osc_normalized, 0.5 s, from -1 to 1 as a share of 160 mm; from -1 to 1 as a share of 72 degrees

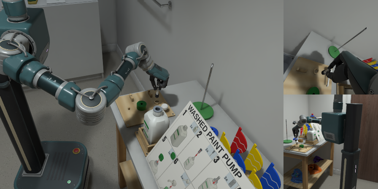R 606 -12 111, 0 0 -100, 100 7 0, 0, tips 15 34 124, 16 54 126, 6 43 68, -10 40 60, -21 40 54. Base. Camera 499 -914 816, 3 77 -64, 100 -1 4

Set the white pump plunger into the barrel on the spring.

[-0.047, -0.429, 0.559, 0.000, 0.000, 0.000, 1.00, 0.000, 0.000, 0.000, 0.000, 0.000, 0.000, 0.000, 0.007, -0.026, 0.001, 0.011, -0.020, -0.004, 0.011, -0.022, 0.000, 0.000, 0.000]
